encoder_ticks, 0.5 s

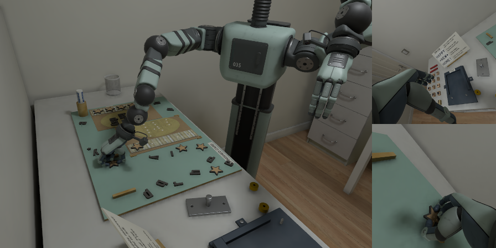R joints 93 17 49 58 51 15 -7, 652 -250 8, 0 0 -100, 82 -57 0, 14, tips 14 20 91, 14 58 91, 5 36 62, -8 34 55. L joints 153 52 53 105 70 -11 -40, 504 296 346, 0 0 -100, -100 0 0, 81, tips 13 10 103, 18 -89 104, 3 -89 105, -11 -90 102. Torso joints 747. Base. Camera 1115 298 584, -75 -43 -50, -52 85 5
3107,2239,2609,2712,2631,2214,1966,14,14,20,91,14,58,91,5,36,62,-8,34,55,3783,2638,2650,3240,2846,1925,1591,81,13,10,103,18,-89,104,3,-89,105,-11,-90,102,747,0,0,2048

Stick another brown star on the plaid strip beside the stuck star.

3105,2238,2609,2711,2631,2212,1965,10,14,23,89,15,53,90,5,36,60,-8,34,53,3783,2637,2650,3240,2846,1925,1591,81,13,10,103,18,-89,104,3,-89,105,-11,-90,102,747,0,0,2048
